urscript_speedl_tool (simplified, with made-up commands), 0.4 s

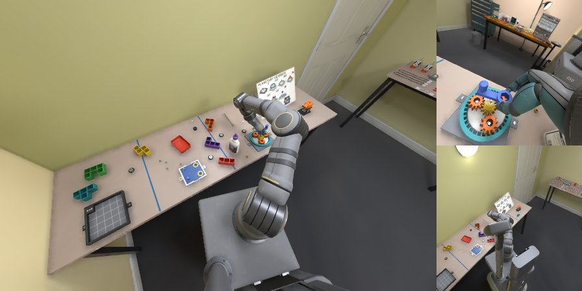R 236 623 522, 36 91 20, 43 3 -90, 14, tips 15 20 104, 14 56 105, 5 38 52. Base. Camera 716, 0 82 57, 100 0 0

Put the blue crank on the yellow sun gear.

speedl(in_tool([0.018, -0.008, 0.016, -0.01, -0.02, -0.08]), a=5)
rq_move(255)
set_thumb([0.000, 0.000, 0.000])
set_index([0.000, 0.000, 0.000])
set_middle([0.000, 0.000, 0.000])
set_base([0.000, 0.000, 0.000])
